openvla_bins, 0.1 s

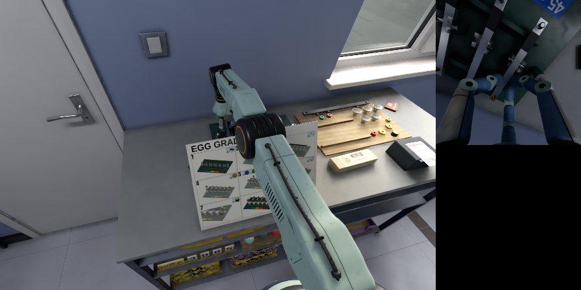R 37 -83 938, 10 67 73, -98 19 -4, 15, tips 0 -21 147, 10 8 144, -10 7 144. Base. Head -15 48. Camera 704, 0 -67 -74

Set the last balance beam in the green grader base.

128 120 119 129 128 128 32 128 128 128 130 129 129 126 129 129 128 128 128 128 128
